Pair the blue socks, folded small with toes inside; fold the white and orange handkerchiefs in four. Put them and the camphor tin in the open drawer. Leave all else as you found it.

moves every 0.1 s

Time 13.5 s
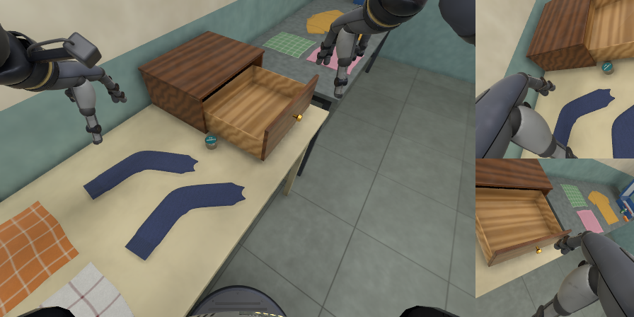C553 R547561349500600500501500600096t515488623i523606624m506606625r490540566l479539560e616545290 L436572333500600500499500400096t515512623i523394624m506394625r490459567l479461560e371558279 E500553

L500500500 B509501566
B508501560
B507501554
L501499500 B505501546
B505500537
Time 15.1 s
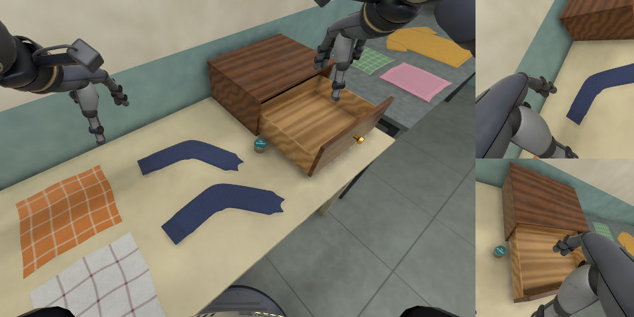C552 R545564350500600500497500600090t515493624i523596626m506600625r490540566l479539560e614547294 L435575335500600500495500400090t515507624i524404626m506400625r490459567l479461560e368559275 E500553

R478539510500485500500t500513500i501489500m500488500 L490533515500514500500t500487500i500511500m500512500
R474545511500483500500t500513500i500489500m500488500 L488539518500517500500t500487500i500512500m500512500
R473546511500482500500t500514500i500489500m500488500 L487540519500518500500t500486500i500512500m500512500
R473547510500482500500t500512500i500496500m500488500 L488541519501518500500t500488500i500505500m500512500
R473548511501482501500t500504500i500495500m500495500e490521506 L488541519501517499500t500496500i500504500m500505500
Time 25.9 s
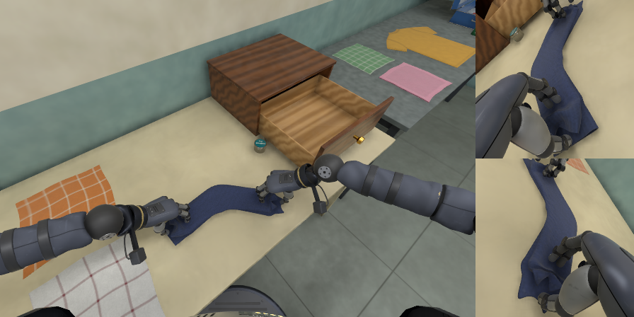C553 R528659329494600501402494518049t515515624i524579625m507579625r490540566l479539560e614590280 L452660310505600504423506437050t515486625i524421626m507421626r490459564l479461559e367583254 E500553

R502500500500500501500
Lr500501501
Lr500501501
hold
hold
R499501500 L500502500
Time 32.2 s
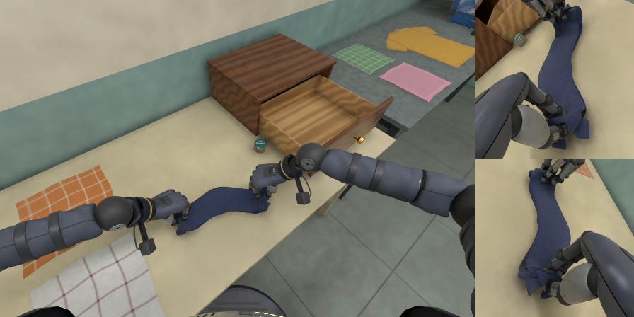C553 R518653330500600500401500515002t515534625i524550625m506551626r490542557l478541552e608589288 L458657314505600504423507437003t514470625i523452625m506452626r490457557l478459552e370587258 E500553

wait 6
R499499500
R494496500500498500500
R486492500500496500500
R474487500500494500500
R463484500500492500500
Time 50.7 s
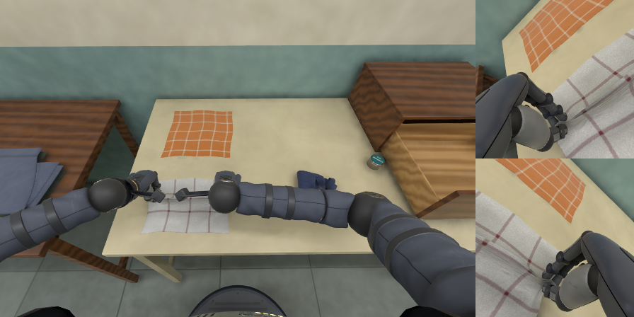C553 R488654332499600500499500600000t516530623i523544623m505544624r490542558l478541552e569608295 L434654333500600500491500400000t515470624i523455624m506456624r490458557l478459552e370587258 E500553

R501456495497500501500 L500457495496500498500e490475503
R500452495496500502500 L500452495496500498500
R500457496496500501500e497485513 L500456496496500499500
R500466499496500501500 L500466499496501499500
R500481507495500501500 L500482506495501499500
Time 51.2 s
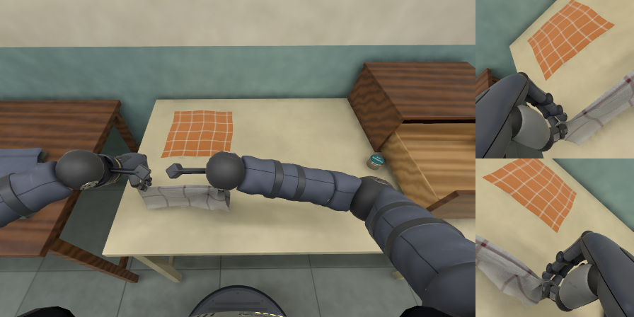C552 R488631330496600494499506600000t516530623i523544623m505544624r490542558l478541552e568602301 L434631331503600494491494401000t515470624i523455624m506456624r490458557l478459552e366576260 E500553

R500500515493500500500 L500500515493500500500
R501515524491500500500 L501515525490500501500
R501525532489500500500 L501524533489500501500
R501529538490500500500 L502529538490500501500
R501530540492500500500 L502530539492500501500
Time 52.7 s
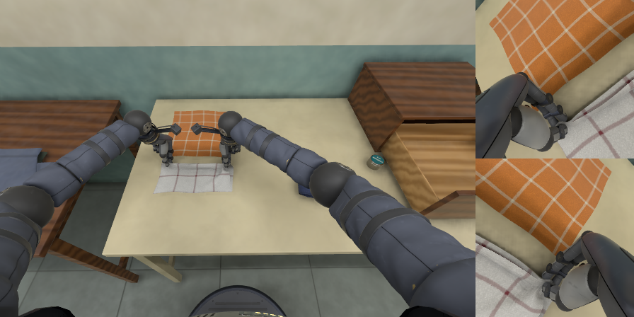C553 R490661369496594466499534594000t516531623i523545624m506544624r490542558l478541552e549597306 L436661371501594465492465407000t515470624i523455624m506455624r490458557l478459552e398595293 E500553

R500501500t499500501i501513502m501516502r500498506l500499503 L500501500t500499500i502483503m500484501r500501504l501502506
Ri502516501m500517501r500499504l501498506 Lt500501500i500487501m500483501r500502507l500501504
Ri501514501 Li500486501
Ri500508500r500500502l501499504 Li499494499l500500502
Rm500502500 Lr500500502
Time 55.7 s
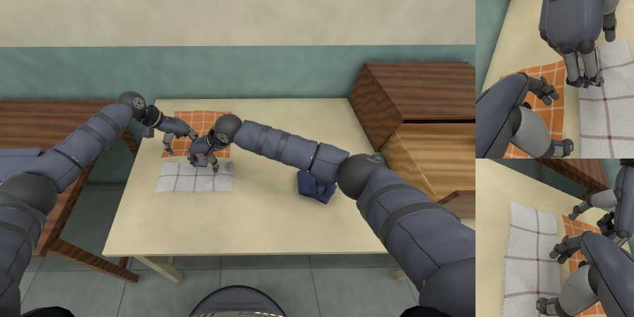C553 R473645353507600498411507545061t515509624i524585626m506585625r490540566l479539560e562593308 L451645373496600492408493462061t515491624i523415625m506415625r490460566l478461559e400591298 E500553

R491498487502483503500 L509498498501518497500
R492499487501482503500 L508499498501518497500
R491499487501482503500 L509499498500518497500
R491500488501483503500 L509501498500517497500
R490503490501484503500 L510503497500516497500
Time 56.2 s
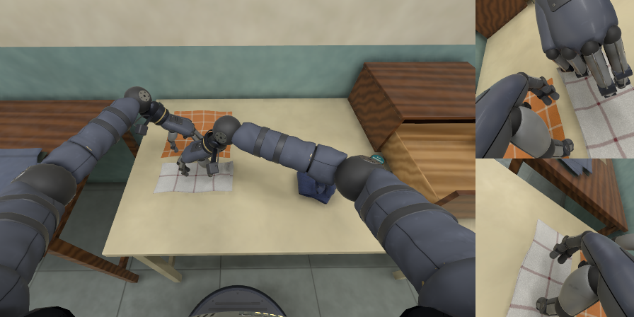C553 R467645347501600502401501514061t515509624i524585626m506585625r490540566l479539560e561594308 L456645372500600493400499494061t515491624i523415625m506415625r490460566l478461559e408590303 E500553

R488509496501488502500 L511509494500512498500
R486516502501493501500 L513516492500507499500
R488518505500497501500 L512519491500503499500
R491515505 L509515493
R495509503 L505508496
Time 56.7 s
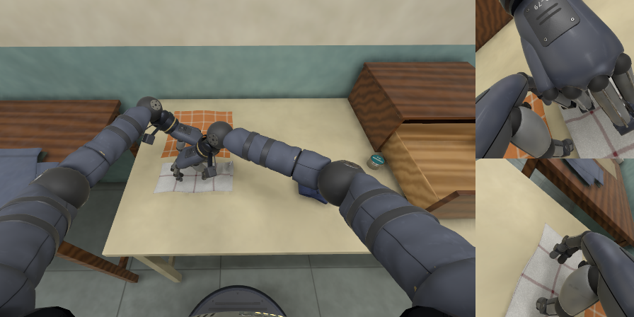C553 R461653348499600503400499504061t515509624i524585626m506585625r490540566l479539560e553596306 L462653368501600493400502504061t515491624i523415625m506415625r490460566l478461559e413594303 E500553

hold
hold
L500500500
hold
R501502500500499500500 L500503499
R501505498 L500506497e498500499
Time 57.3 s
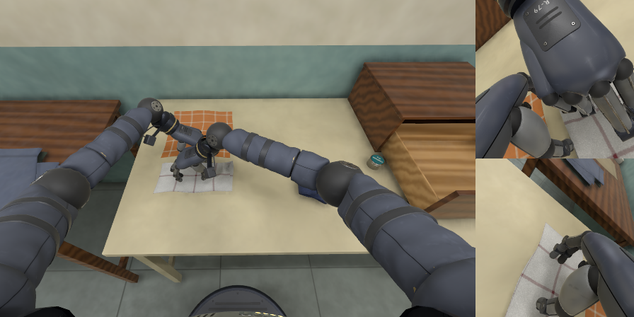C553 R461654348499600503400499504061t515509624i524585626m506585625r490540566l479539560e552596306 L462654368501600493400502504061t515491624i523415625m506415625r490460566l478461559e413594303 E500553

R502511496500499500500 L501511496500499500500
R502516494500498500500 L501515495500498500500
R502517495500498500500 L501517495500498500500
R501515497e499503498 L501515497
R501512499 L500512499500499500500
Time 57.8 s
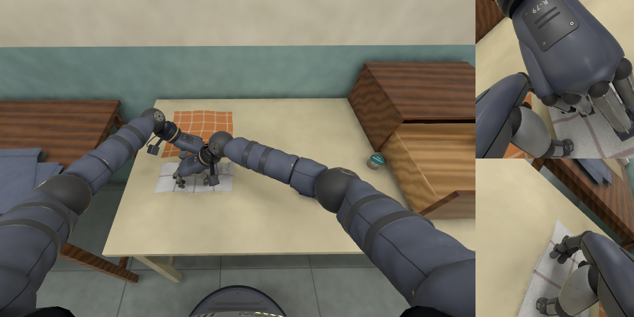C553 R462661346499600503400499501061t515509624i524585626m506585625r490540566l479539560e552599304 L463661366501600493400501501061t515491624i523415625m506415625r490460566l478461559e413597301 E500553

R501507500 L500507500
R501504500 L500503500
hold
hold
Rt501507500i500496500m500495500 Lt500493500i500506500m500505500
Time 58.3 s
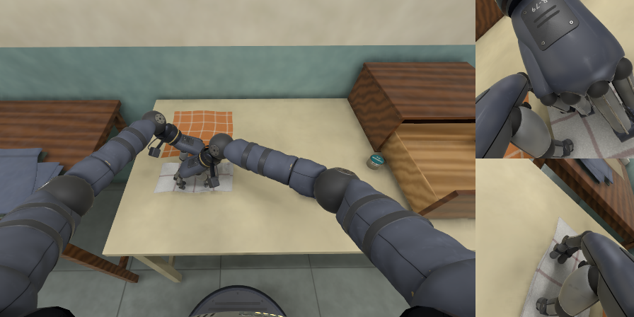C552 R462662346499600503400499501062t515508624i524585626m506585625r490540566l479539560e551599305 L462663366501600494400501501061t515492624i523415625m506415625r490460566l478461559e413598301 E500553

hold
Rm500495500
R500504500i500495500m500495500 Lt500495500i500505500m500505500
Rt500505500m500495500 Lt500496500i500505500
Ri500495500m500495500 Lt500496500m500504500
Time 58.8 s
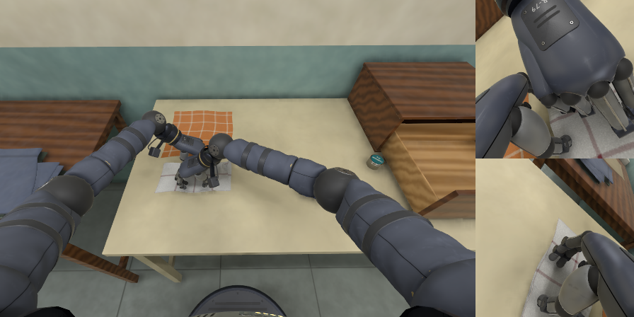C552 R462662346499600503400499501051t515513624i524580626m506577625r490540566l479539560e551599305 L462663366501600494400501501048t515486624i523424625m506422625r490460566l478461559e413598301 E500553

R501504500t500499500i500494500m500495500 Lt500496500i500504500m500504500
Rm500495500 Lt500496500i500504500m500504500
Ri500494500m500495500 Lt500495500i500504500m500504500
Ri500494500m500495500 Li500504500m500504500
Ri500494500m500495500 Lt500496500i500504500m500504500
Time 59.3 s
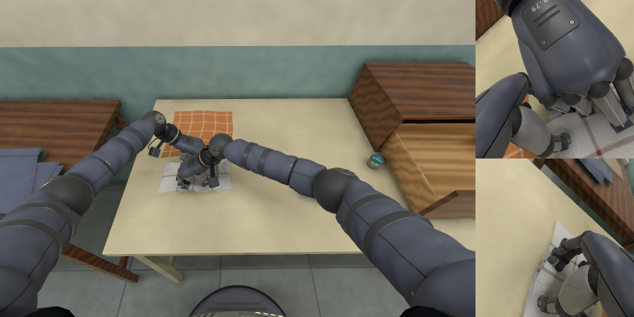C552 R462662346498600503400498501044t514512624i524573626m506569625r490540566l479539560e551599305 L462663366501600494400501501039t515482624i523430625m506427625r490460566l478461559e413598301 E500553

Ri500493499m500495500 Lt500495500i500504500m500504500
Ri500493499m500495500 Li500504500m500504500
Rt501500500i499494500m500495500 Lt500495500i500504500m500504500
Ri499496500m500495500 Lt500495500i500504500m500504500
Ri500496500m500495500 Lt500495500i500504500m500504500
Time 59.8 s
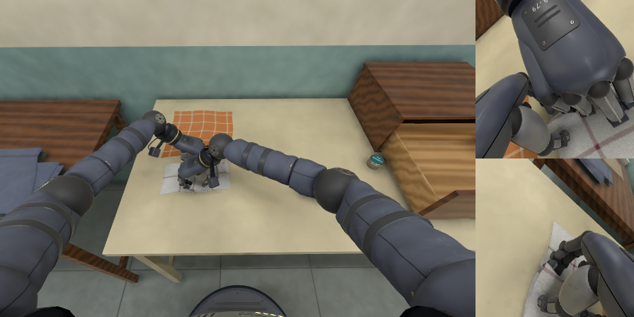C552 R462662346498600503400498501036t514512624i523566625m506561625r490540566l479539560e551599305 L462663366501600494400501501029t515478624i523436625m506433625r490460566l478461559e413598301 E500553

Ri500495500m500495500 Lt500495500i500504500m500504500
Ri500495500m500495500 Lt500495500i500504500m500504500
Ri500495500m500495500 Lt500495500i500504500m500504500
Ri500495500m500494500 Lt500494500i500504500m500504500
Ri500495500m500494500 Lt500494500i500505500m500504500
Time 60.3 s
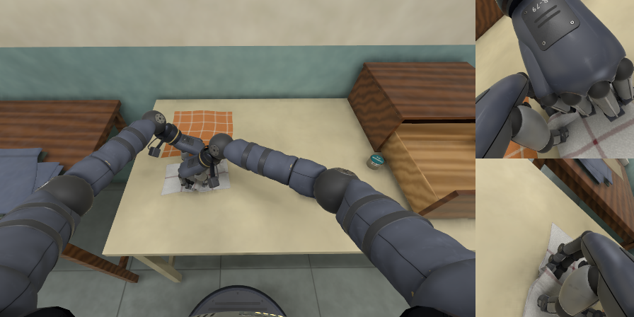C552 R462662346498600503400498501029t515512624i524559625m506553626r490540566l479539560e551599305 L462663366501600494400501501018t515473625i523442625m506438625r490460566l478461559e413598301 E500553

Ri500495500m500494500 Lt500494500i500505500m500504500
Ri500495500m500494500 Lt500494500i500505500m500504500
Ri500495500 Lt500494500i500505500m500504501
Ri500494499 Lt500494500i500506500m500504501
Ri500495499 Lt500493499i500506499m500505500
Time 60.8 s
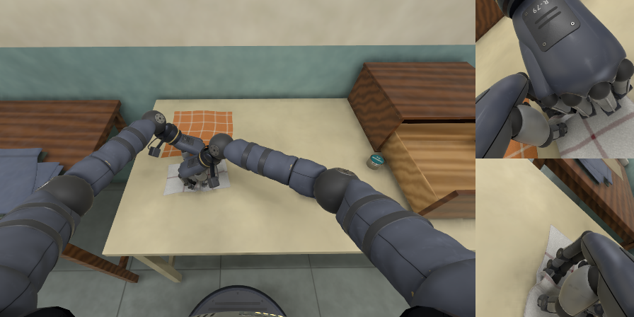C552 R462662346498600503400498501021t515513624i524550625m506546626r490540566l479539560e551599305 L463662366502600494400502501007t515468625i524448626m506443626r490460566l478461559e413598301 E500553

Ri500495499 Lt500492499i500506499m500501500
Rt501509500i499500500m500498499 Lt500494498i499503499m500502499
Rt501514499i499499499m500497498r500501498l501501498 Lt500490497i498504498m499504498r500500498l501500499
Ri499499499r500500497 Lt500488496i498504498m499506498r500500497l501500497
Rt501511499i500498499r500500497l501500497 Lt501488497
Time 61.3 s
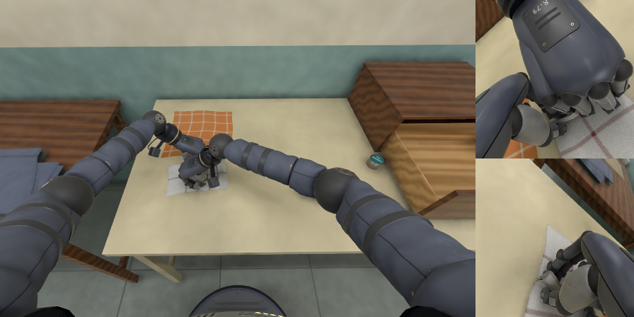C552 R462662346499600503400499501007t515524623i523547624m506544624r490540564l479540558e551599305 L463662366502600494400502501003t515466625i523452625m506445625r490460564l479461558e413598301 E500553

Ri500498500r500500497l500500497 Lr500500497l501500497
Rt501505500i500498500r500500497 Lr500500497
Rr500500497l500500498 Ll500500498
Rt501505499i500498499r500500497l500501498 Lr500500497l500500498
Rr500501498l500501498 Ll500499498
Rr500501498l500501498 Lr500499498
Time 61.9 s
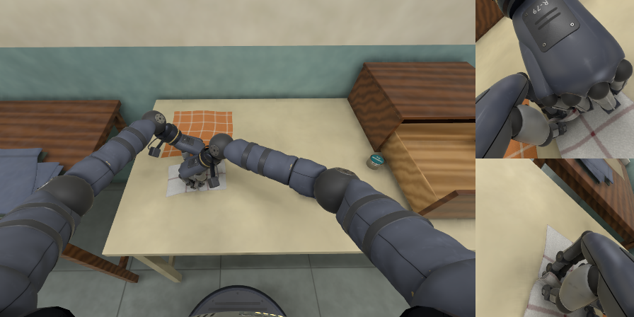C552 R462663346499600503400499501002t514527623i523545623m506544624r490541559l478541553e551599305 L463662366502600494400502501002t515466625i523452625m506445625r490460559l479460554e413598301 E500553

Rr500501499 Ll500499499
Rr500501499 Lr500499499l500499499
L499503500r500499499
R500502500 L499502500
R500500500 L499500500r499499499
R500496500t501504500 L499497500r499499499
R500491500 L499492500
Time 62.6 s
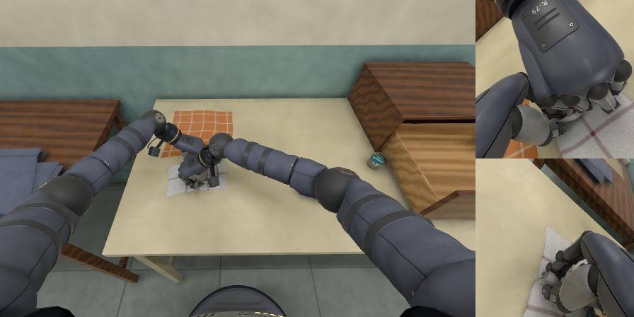C553 R462661346499600503400499501002t515528623i523545623m506545624r490542558l478541552e552599304 L463662365501600493400501501001t515466625i523452625m506446625r490458558l478459552e413598300 E500553

R501487499t501504500 L499487500
R501488499 L500487500
R500492500 L500491500
R499496500
L500499501
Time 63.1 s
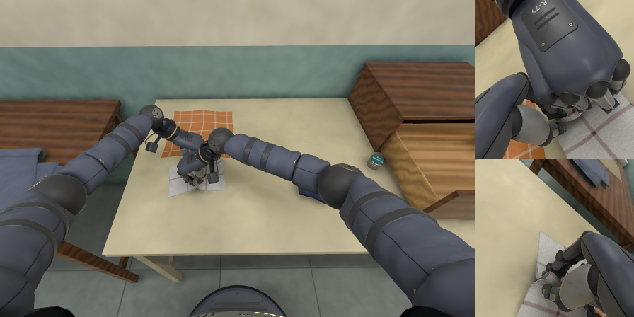C553 R462657346499600503400499501002t515528624i524545624m507545625r490542558l478541552e553598306 L462657366501600493400501501001t515466625i523452625m506446625r490458558l478459552e411596300 E500553

hold
hold
hold
R500494499 L500494499
R500485499 L500485500
R501471500 L499471500
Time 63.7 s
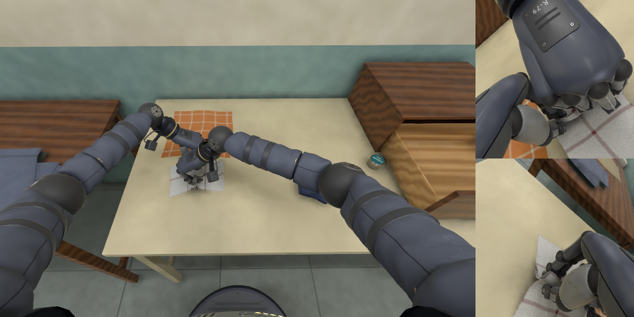C553 R462654346499600503400499501002t515528624i524545624m507545625r490542558l478541552e554597306 L463654366501600493400501501001t515466625i523452625m506446625r490458558l478459552e410595300 E500553

R501460500 L499460500
R500453500 L500453500e486481504
R500450499500499500500 L500450499
R503451499500497500500e506476512 L501451499499498500500
R506455499500495500500 L503455499499495500500
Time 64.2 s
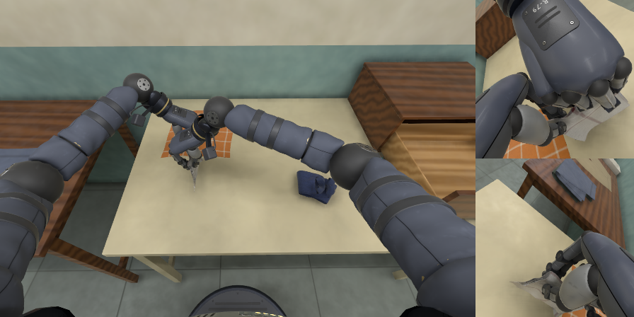C553 R463629346498600503400498499002t515528624i524545624m507545625r490542558l478541552e558586312 L463629366501600493400501499001t515466625i523452625m506446625r490458558l478459552e403587302 E500553

R511461499500491500500 L504461498500491500500
R515465498499487500500 L506466497500488500500
R518468498499485499500 L507468496500485500500
R519470498500484499500 L508470495500484500500
R519471498500483500500 L508471495500483500500
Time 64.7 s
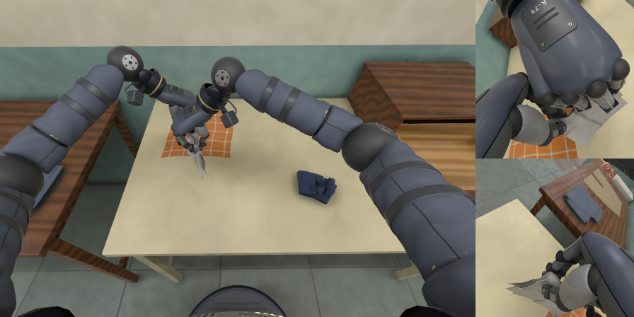C553 R471610345498600503403499476002t515528624i524545624m507545625r490542558l478541552e562577315 L466610364503600494403501476001t515465625i523452625m506446625r490458558l478459552e398581301 E500553

R519471498499483500500 L508471495500483500500
R519470500499483500500 L508470495500483500500
R519471500500483500500 L508470494500483500500
R519471499500483500500 L508470493500483499500
R519471500500484499500e500479504 L509471493499483499500
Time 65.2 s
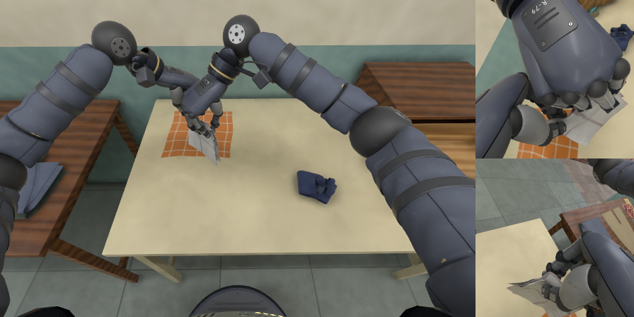C553 R481594344497600502416498446002t515528624i524545624m507545625r490542558l478541552e563569317 L470594361505600495416502446001t514465625i523452625m506446625r490458558l478459552e394576301 E500553

R517472500500485499500 L509472494499484500500
R516474501500486499500e498478503 L508475494500486500500e500485505
R512482501499489500500e501480502 L506482495500490500500
R507488500499493500500e502484501 L503488497500493500500
R503495500e500492501
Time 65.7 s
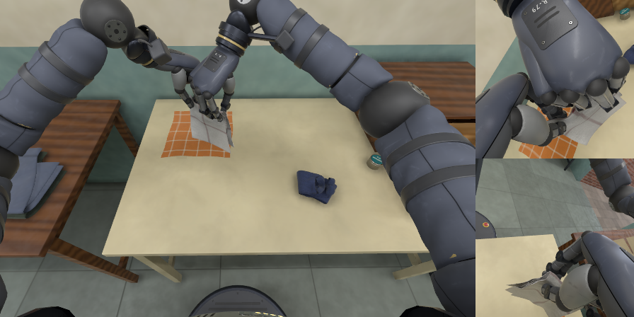C553 R488582344496600501430498429002t515528624i524545624m507545625r490542558l478541552e563558319 L474582358506600496430502428001t514465625i523452625m506446625r490458558l478459552e394570303 E500553

Re499500500
L500500500
hold
hold
hold
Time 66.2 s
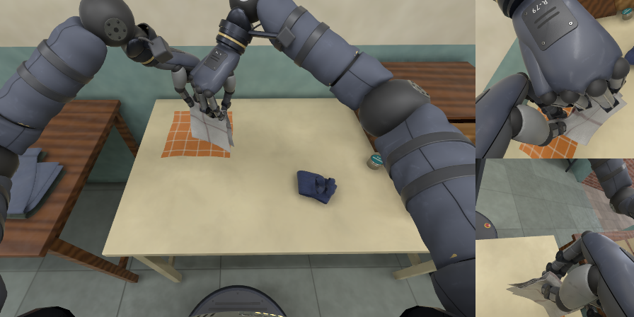C553 R488582344497600501430498428002t515528624i524545624m507545625r490542558l478541552e563558319 L474582358506600496431501428001t514465625i523452625m506446625r490458558l478459552e395570303 E500553

hold
hold
B500500499
B497500494
B491500483
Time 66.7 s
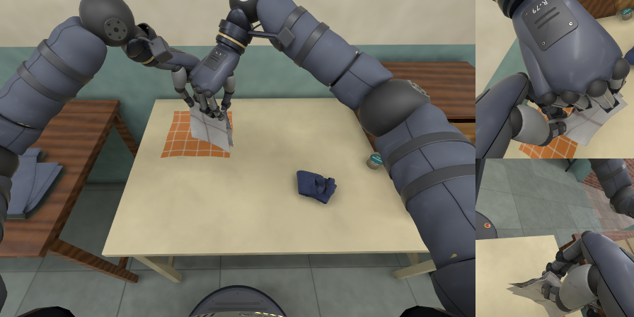C553 R488582344497600501430498428002t515528624i524545624m507545625r490542558l478541552e563558318 L474582358506600496430501428001t514465625i523452625m506446625r490458558l478459552e395570303 E500553

B484500470
R503498497501500500500 L503498497 B477501458
B472501448
B468502441
R501499499 B464502434
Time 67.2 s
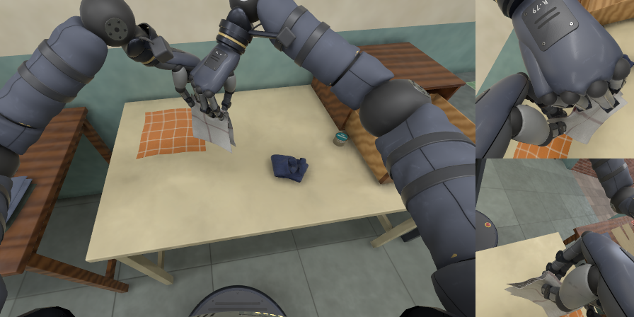C553 R488582344497600501430499428002t515528624i524545624m507545625r490542558l478541552e562558319 L474582358506600496430501428001t514465625i523452625m506446625r490458558l478459552e394570303 E500553

L500500500 B461502429
B459503425
B459503422
B459503424
B460503429
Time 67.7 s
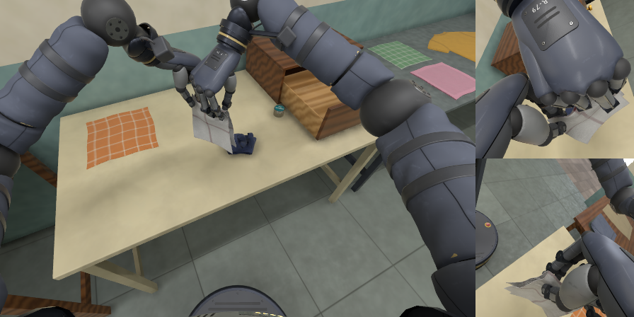C553 R489582344497600501430499428002t515528624i524545624m507545625r490542558l478541552e562558319 L474582358506600496430501428001t514465625i523452625m506446625r490458558l478459552e394570304 E500553

B463502433
B467502439
B471502446
L499501501 B476501456
B483501469
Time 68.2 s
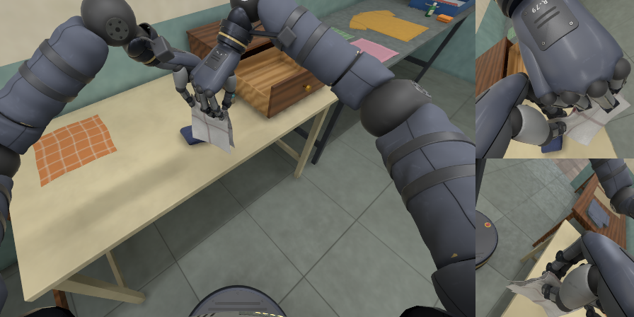C552 R489582344497600501430499428002t515528624i524545624m507545625r490542558l478541552e562558319 L474582358506600496430501428001t514465625i523452625m506446625r490458558l478459552e394570304 E500553

R498501501 L497501501 B489501479
R497501501 B495501489
R497501501 L497501501 B503501493
B513500485
B523500470
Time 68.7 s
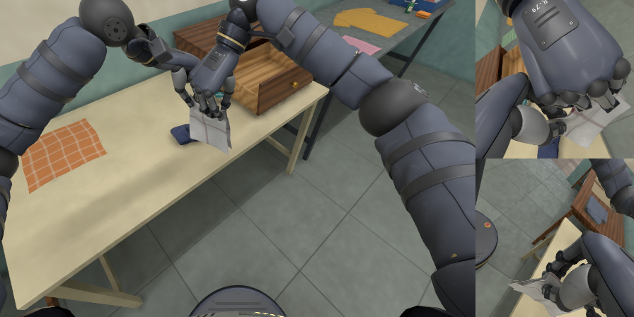C552 R488582344497600502430499428002t515529624i524545624m507545625r490542558l478541552e563558320 L474582358506600497431502428001t514465625i523452625m506446625r490458558l478459552e395570304 E500553

R504501504 L503501504 B532499457
B540499447
R504501503 L504501503 B547498438
B553497431
B558496425
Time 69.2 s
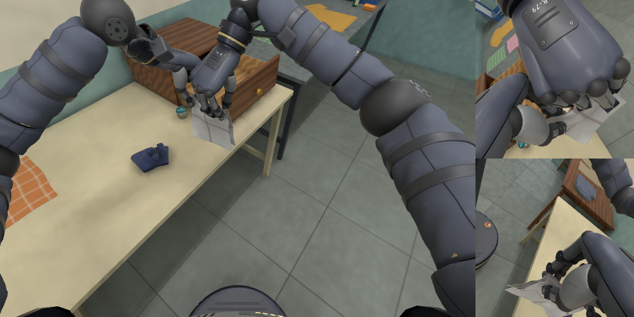C552 R489582344497600501430499428002t515528624i524545624m507545625r490542558l478541552e563558319 L475582358506600496430502428001t515465625i523452625m506446625r490458558l478459552e395570304 E500553

B561495422
B563495420
R503500501 L503500501 B563495421
B561495424
B558495427
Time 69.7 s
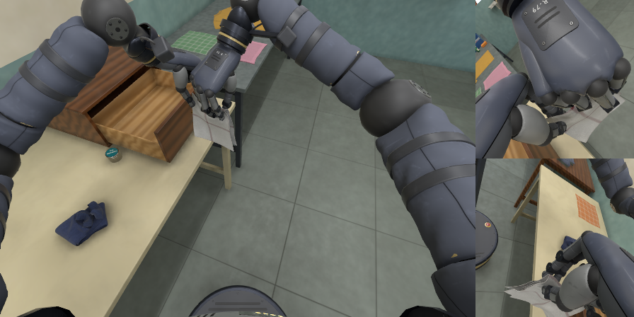C553 R489582344497600501430499428002t515528624i524545624m507545625r490542558l478541552e563558318 L475582358506600496430501428001t515465625i523452625m506446625r490458558l478459552e395570303 E500553

B554496434
B548496442
L499499498 B541497451
R499499497 B534498461
B525498473
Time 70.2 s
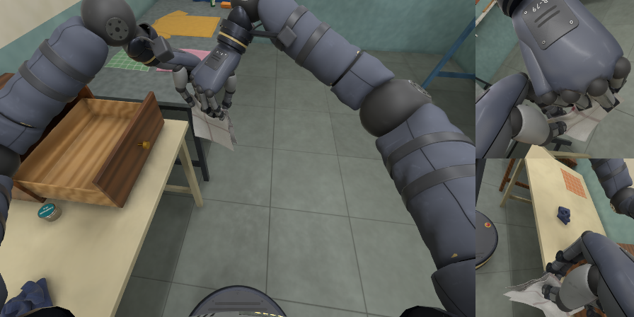C553 R489582344497600501430498428002t515528624i524545624m507545625r490542558l478541552e562558318 L474582358506600496430501428001t515465625i523452625m506446625r490458558l478459552e395570303 E500553

B515499483
R498499497 L497499496 B506499495
R498498496 B506499506
L498498497 B514499517
B526499530
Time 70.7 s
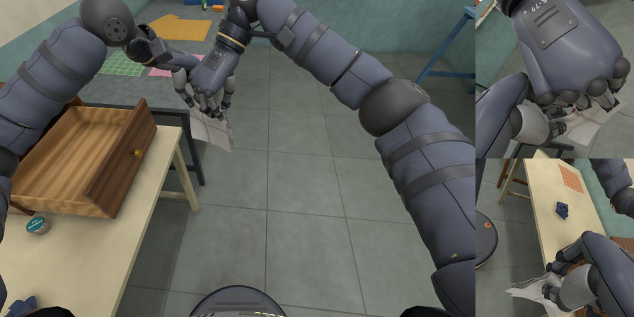C552 R488581345497600502430499428002t515528624i524545624m507545625r490542558l478541552e563559321 L474581359506600497430502428001t515465625i523452625m506446625r490458558l478459552e395570305 E500553

R500503506 L499503506 B536500544
B545501556
R497502503 B551502565
R496499499500499500500 B557503571
L497499498500499500500 B561504576
